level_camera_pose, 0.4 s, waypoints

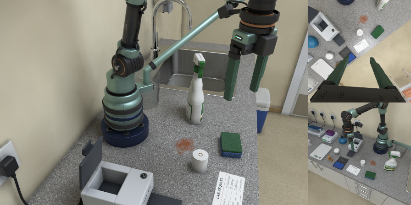R 190 298 492, -2 100 1, 88 1 48, 66. Camera 633, -1 55 83, 100 1 0
R548574373498600501588501548066

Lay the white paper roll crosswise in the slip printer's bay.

R541611384470592524570505571066
